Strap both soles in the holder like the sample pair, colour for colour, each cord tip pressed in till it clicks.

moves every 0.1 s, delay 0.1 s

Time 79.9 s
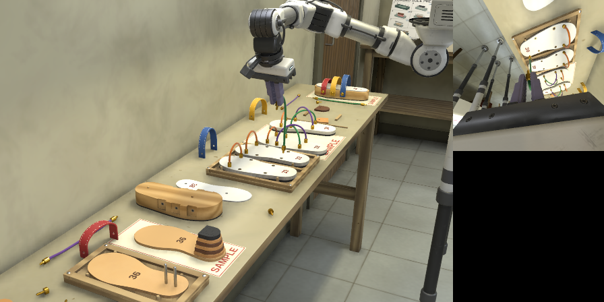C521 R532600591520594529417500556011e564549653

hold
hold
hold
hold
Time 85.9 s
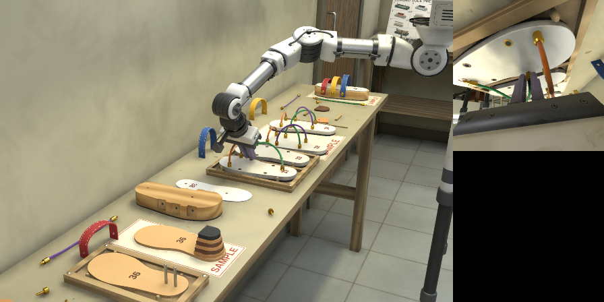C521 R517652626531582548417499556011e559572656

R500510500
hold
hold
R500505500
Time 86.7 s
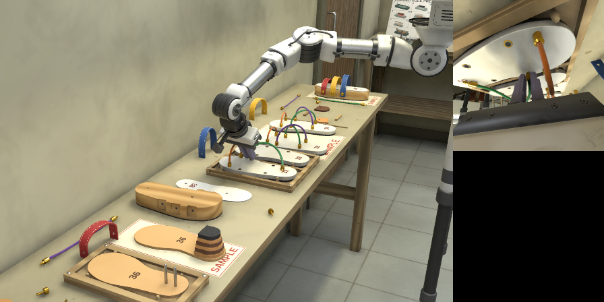C521 R517652626531582548417499556011e560571657

R500497501491499506489
R500495502484499510500
R501494502478500514505
R501494502476500516500
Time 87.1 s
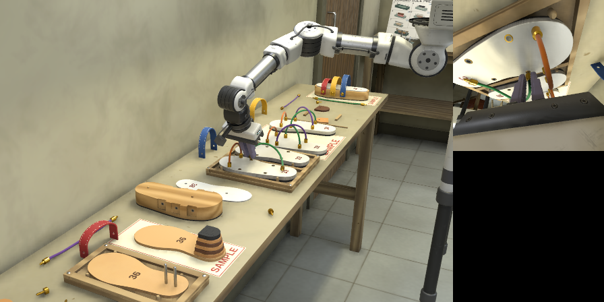C521 R517651626523590537416499555011e562567667

R501495502476500515500
R501497501481500512500
R500499500488500508484
R500500499494500503500
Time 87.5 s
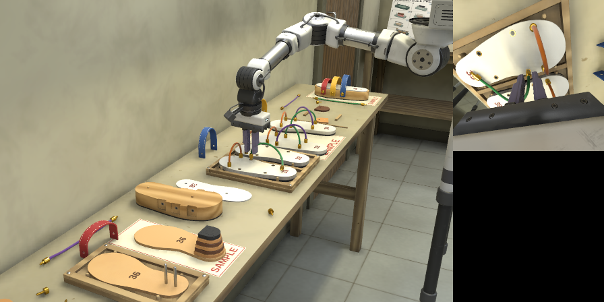C521 R517649627502600505417500555016e572564691

R500501500
hold
hold
hold
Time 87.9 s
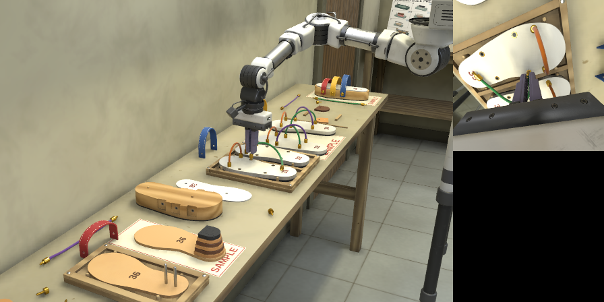C521 R517649627500600499417500555004e574565694

hold
hold
R500503500
R500507500
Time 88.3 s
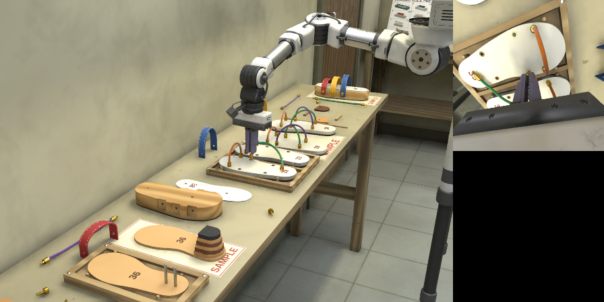C521 R517649627500600499417500555004e574565694

R500508500
R500510500
R500512500
R500512501
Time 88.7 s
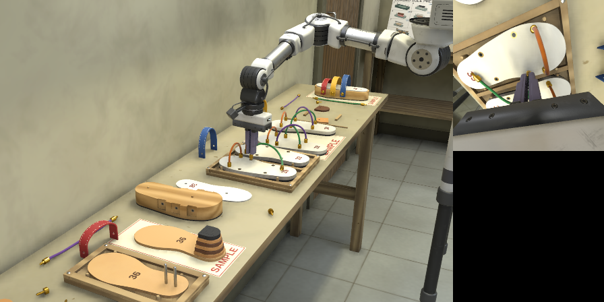C521 R517651627499600499417500555004e574566693

R501513501
R501511501
hold
hold
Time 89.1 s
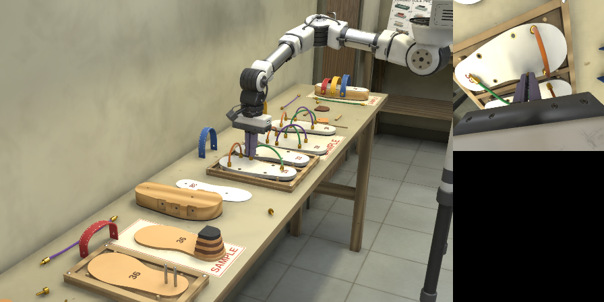C521 R517652627499600499417500555004e574567693

R501505501
R501500501500500499516
R501501501
hold
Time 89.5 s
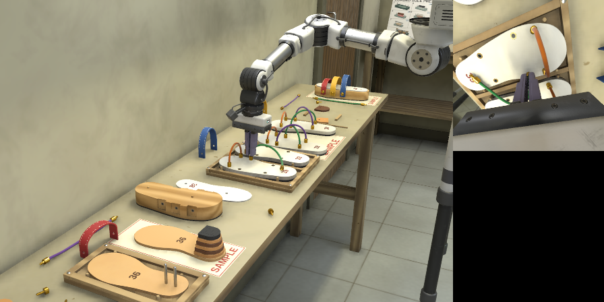C521 R517651627499600499416500555004e574566693

hold
R501500500
R501497500
R500493500
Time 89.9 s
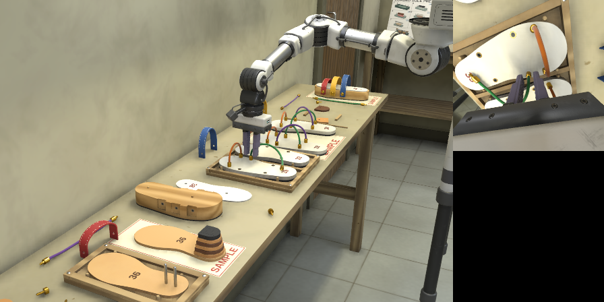C521 R517652627500600499417500555020e574566694

R500488500500500501500
R501485499499499501500
R504483497496497503500
R508484495493494505512
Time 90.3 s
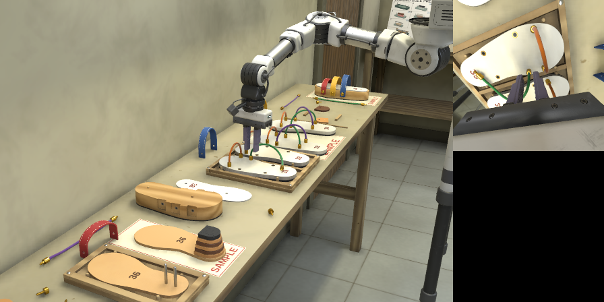C521 R518647627499600498416500555020e575564694

R511489493488491507500
R515494491483487508500
R518498488479484509500
R520499486476483509500
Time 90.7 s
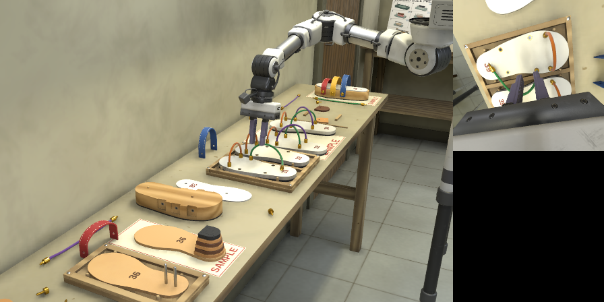C521 R522642624491598480410500543029e583566705

R521500486475483507500
R521500486475483506500
R520503485476484505500
R518506485478486503500
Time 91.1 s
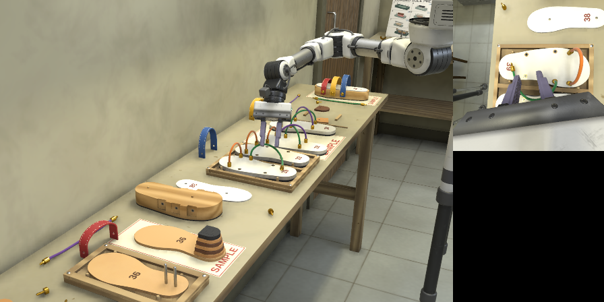C521 R531642617490582444402501518032e597585718

R514510486483489501500
R511511488488492501500
R508511490494495500500
R504509494497498500500
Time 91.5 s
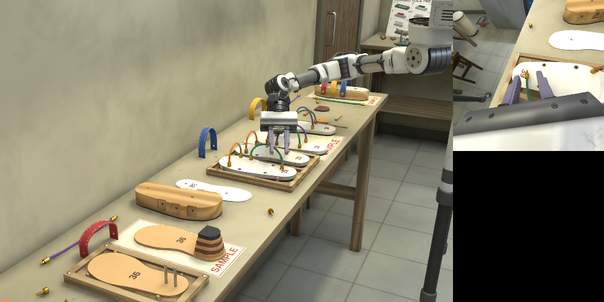C521 R538645611499564423400500501032e604605719

R501505497499499500500
R500502499
hold
hold
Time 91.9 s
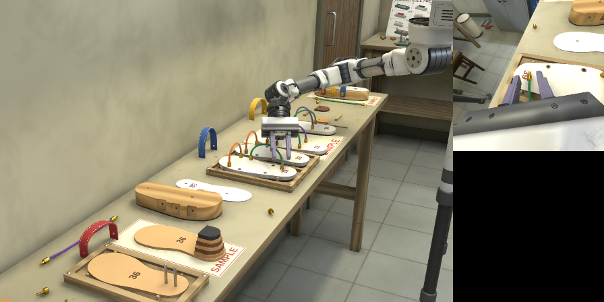C521 R539648609501562422400500499032e605608718

R500502500499502500492
R501504499497505500500
R501507499495509500500
R500508499493511501500
R500506499494510501500
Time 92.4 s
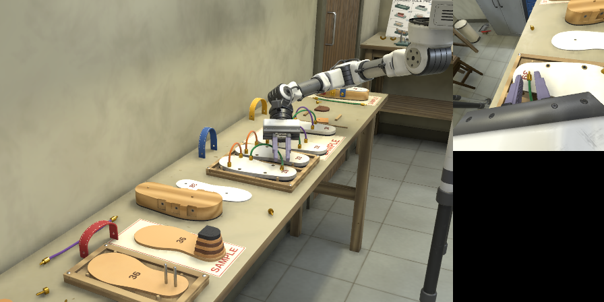C521 R539649609495559420400500506024e608610718

R500505499496507500500
R501503499498503500500
R500501500499501500500
hold
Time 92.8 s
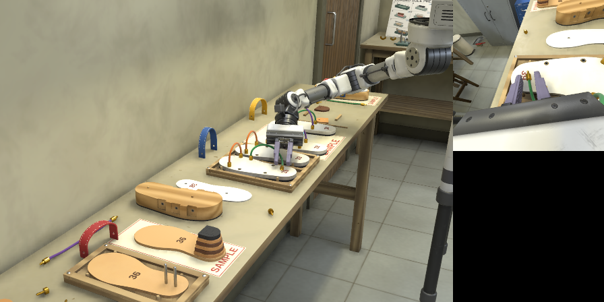C521 R540652608486554417401500517024e614615719

R500500500
hold
R500502499
R500503498500500501500
R500504497
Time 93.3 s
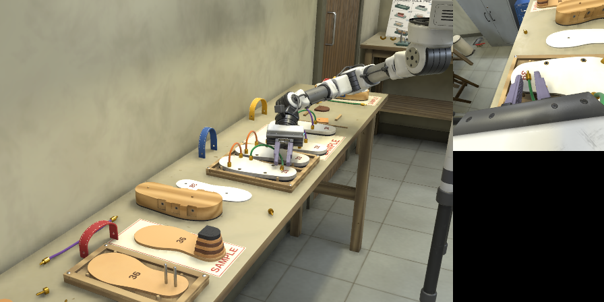C521 R540652608486553417401500517024e614615719

R500504498
R500504498
R500504498
R500504498
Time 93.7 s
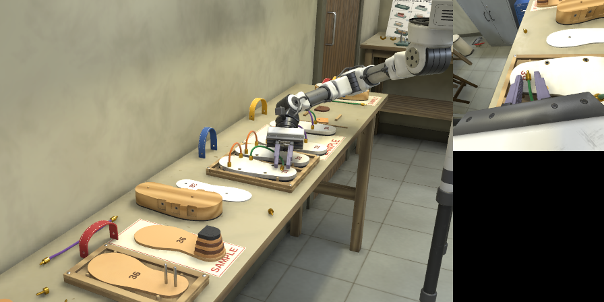C521 R540654607485553417402500517024e614616719

R500500500
hold
R500500501
hold
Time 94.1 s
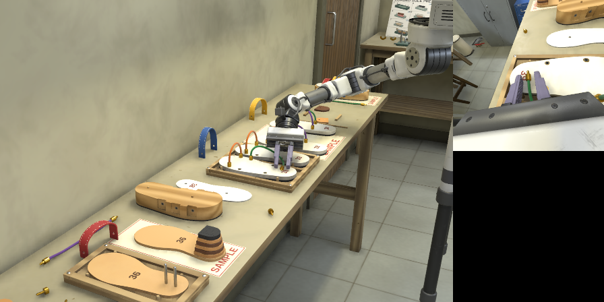C521 R540654607485553417402500517024e614616719

hold
hold
R500501500500503500476
R501501500500506499500
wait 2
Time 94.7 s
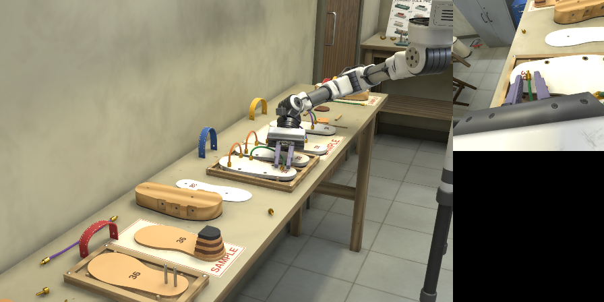C521 R540654607482553417402500522024e615615719

hold
hold
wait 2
R499498500502500500500
R499494499504499499500
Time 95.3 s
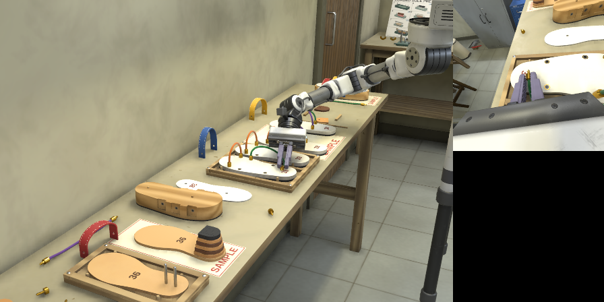C521 R540654607481553417403500522010e615615720

R499491499508497498500
R498489499513496497500
R496487498518494497500
R494486497522493497500
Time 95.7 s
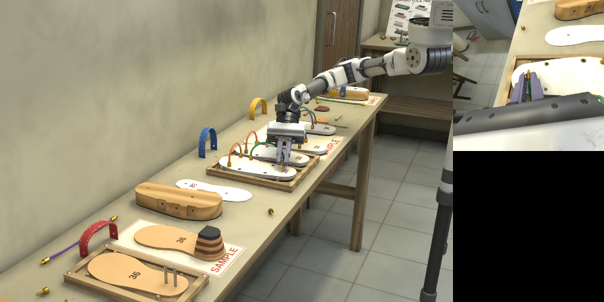C521 R539650607486563424402501519010e607605720

R492489496526492496500
R490491496529491497500
R490493495531491498500
R490494495531491499500
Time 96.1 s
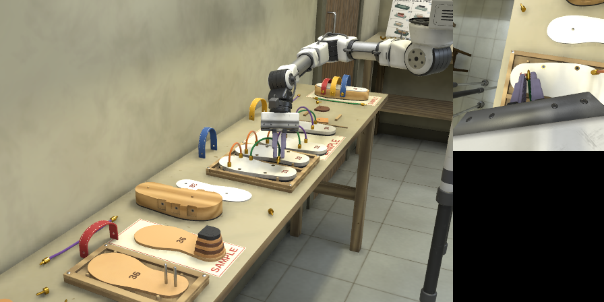C521 R536645606497588452400500507010e586581710

R490496494531491500500
R490497494531490501500
R490500494531490503500
R491502494530491504500
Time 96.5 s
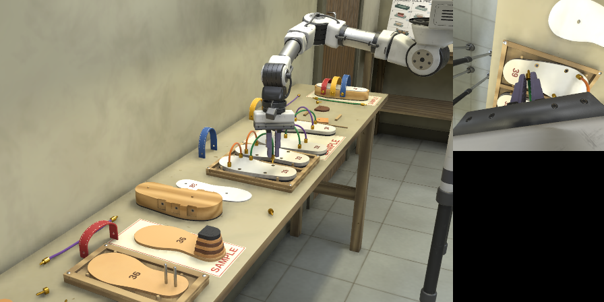C521 R531643604501600497400501492010e569563685

R493504495528492505500
R494506495526492505500
R495507496521493504500
R497507497516495504500
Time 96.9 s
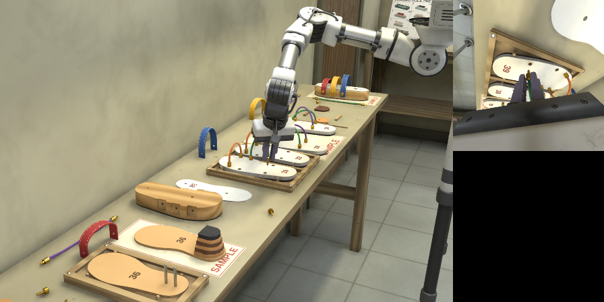C521 R528645601492592538402500479010e562557658

R499507498511497503500
R500506499507498502500
R499504500
R500502500501499500500
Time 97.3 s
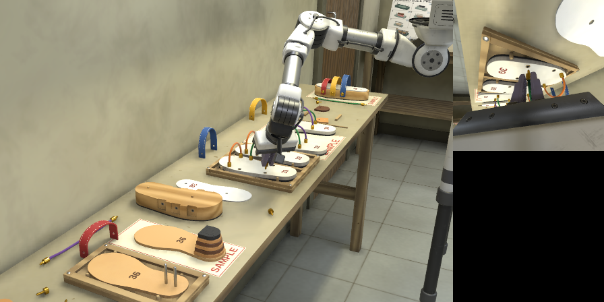C521 R527647601485583554403500474010e561559647

hold
hold
hold
R500503500500500496500
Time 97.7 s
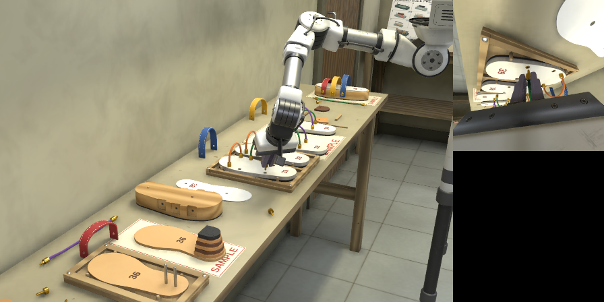C521 R527648600484582555404500473010e560559646

R500506501501500493500
R500507502
R500506502501500499500
R500504501
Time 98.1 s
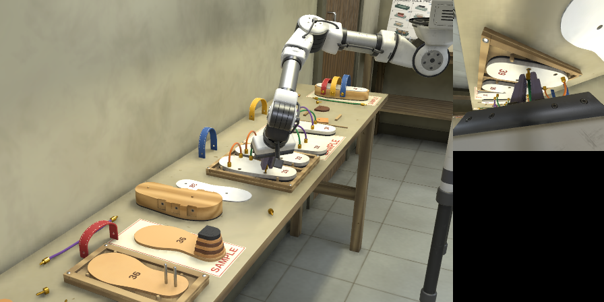C521 R527650601490583556404506473010e560561645

R499503500
R500503500
hold
hold
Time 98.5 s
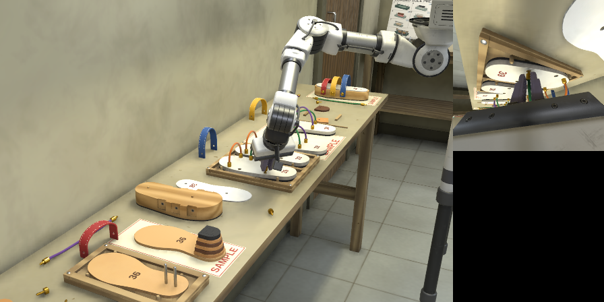C521 R527651601490582556404506473010e560562645

R500504500
R500507500
R500508500
R500509500
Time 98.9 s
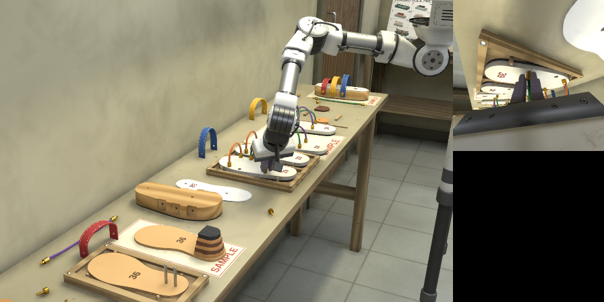C521 R527652601489582557404506473010e560563645

R500510500
R500511500
hold
hold
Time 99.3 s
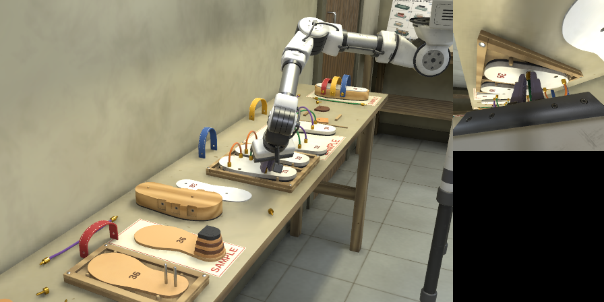C521 R527652601489581557404506473011e560563644

R501506501
R501502501498500498510
R501501501498500499505
R501500501498500499497
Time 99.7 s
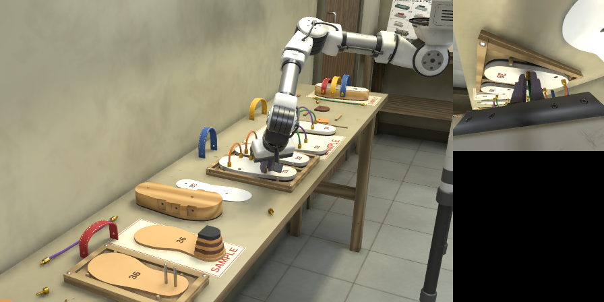C521 R527652601490582557404506473011e560563644

R501499501495501499500
R500498501490501498500
R500496502481501496509
R500494502474501495510
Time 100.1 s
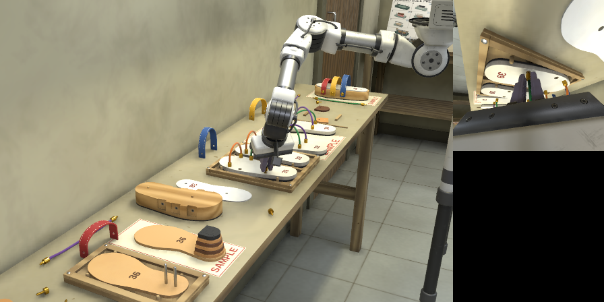C521 R527652601492588547404506473011e560562649

R500494502471501495505
R500496502472501495500
R499498502478501497500
R499499501486500498483
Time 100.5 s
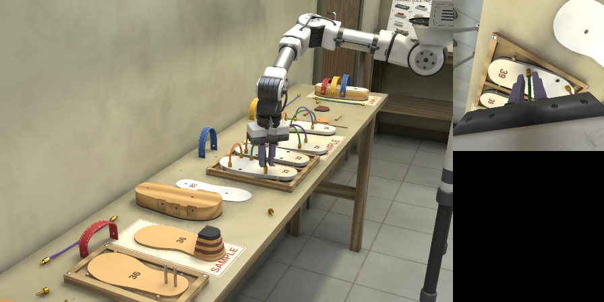C521 R527650602500600507404502473016e564564674

R500500500493500499500
hold
R500500500
hold
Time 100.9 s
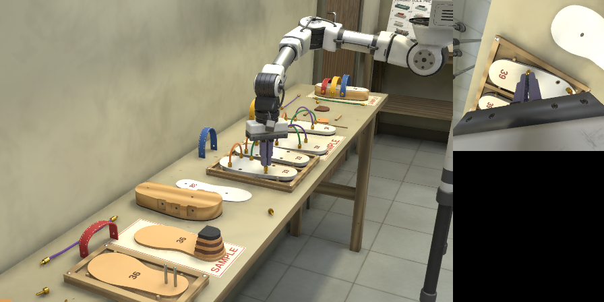C521 R527649602501600498404500473004e567567681

hold
R500503500
R500506500
R500508500
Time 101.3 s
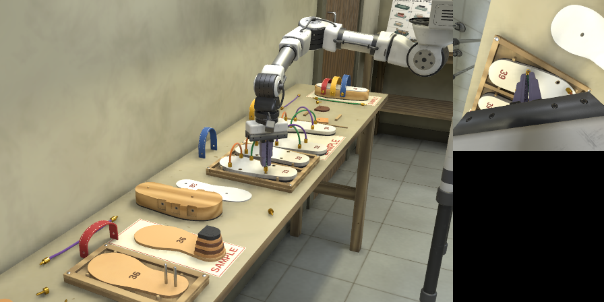C521 R527650602501600498404500474004e567567681

R500510500
R501510501
R501511501
R500512501
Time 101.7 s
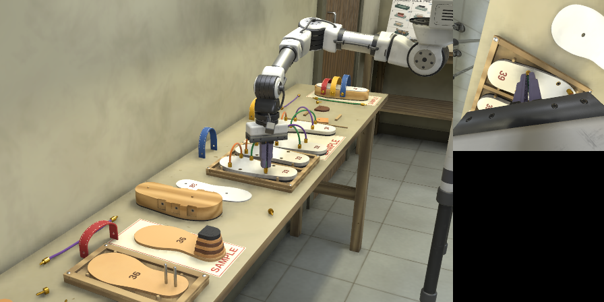C521 R527651602501600498404500474004e567567681

R500513501
hold
hold
R500505501
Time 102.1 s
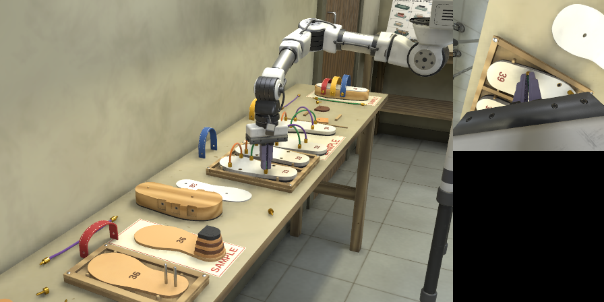C521 R527652602501600498404500473004e567568681

R500502501501500499520
R500502501
hold
hold
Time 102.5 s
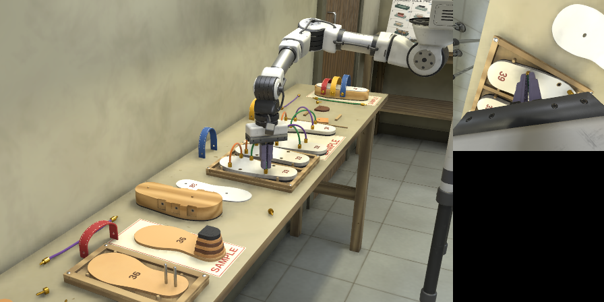C521 R527651602501600498404501473009e567568680

hold
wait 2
R500497501
R500494501
R500488500
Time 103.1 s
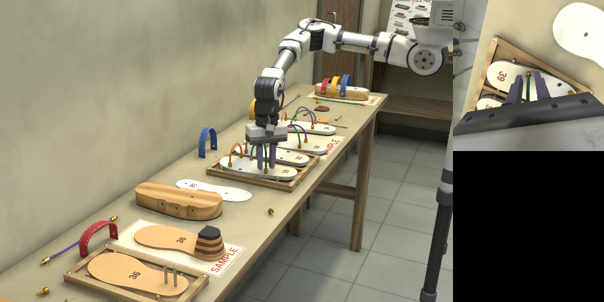C521 R527652602501600498404501473024e567568681

R500483500
R500477501
R500473502499500500512
R502470507499502500500
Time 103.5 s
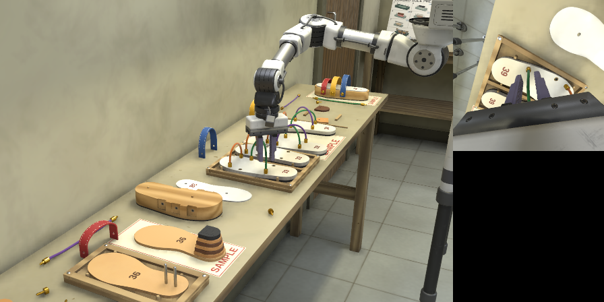C521 R527644603501600498404501474024e568564681

R505470514499505499500
R509473524497508499500
R512479534496510499500
R516485544494514499500
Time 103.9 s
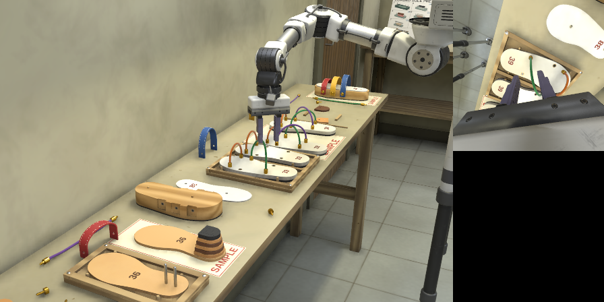C521 R529632609502600495402501480036e573557689

R519490550493517499500
R520495555493518500500
R520498557493518500500
R521500557493518501500
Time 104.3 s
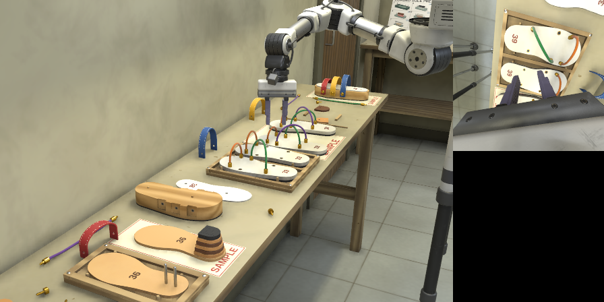C521 R536627630500599485400500504036e591555710

R521500557493518501500
R521500557493519501500
R520500557493519502500
R520500557493518503500
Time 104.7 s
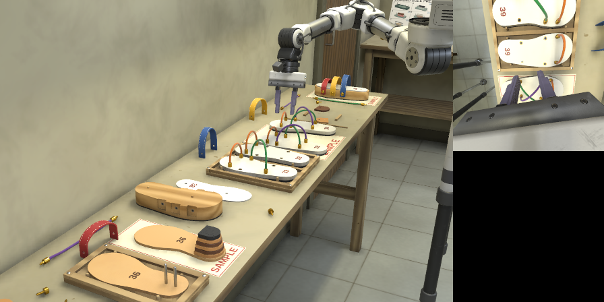C521 R545626655492597475405500532036e618558727

R521499558493518504500
R521499558494519504500
R521500558494519504500
R521500558494518505500
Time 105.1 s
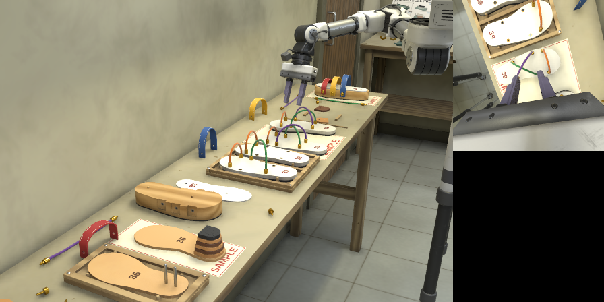C521 R554626680479593469418500557036e650564734

R521499558495519505500
R521499558495519505500
R521499559496519506500
R521499560496519507500
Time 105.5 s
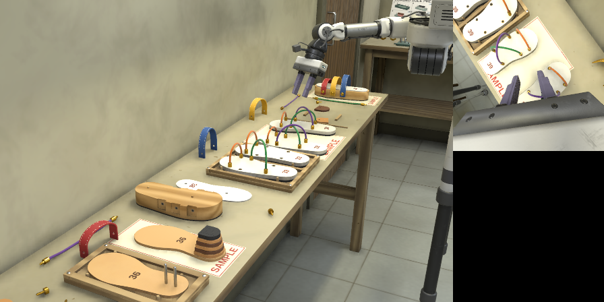C521 R563625706463588470437500578036e675570731

R521499559497519507500
R521499559497519507500
R522499559497519507500
R522499560498519508500
